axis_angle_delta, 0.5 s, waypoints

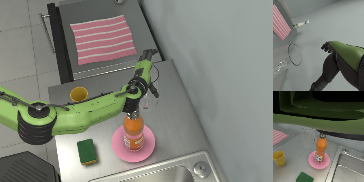R 510 -630 303, 63 -31 -71, 72 57 39, 96, tips 15 -31 112, 21 124 113, 4 124 113, -13 125 110. Camera -133 -930 1232, 49 29 -82, 49 -87 -1

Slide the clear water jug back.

position: 4.2 1.1 -1.0; rotation: 0.38 -0.24 -0.89 34.1; thumb: -0.1 0.0 0.0; middle: 0.0 0.0 0.0; ring: 0.0 -0.1 0.1
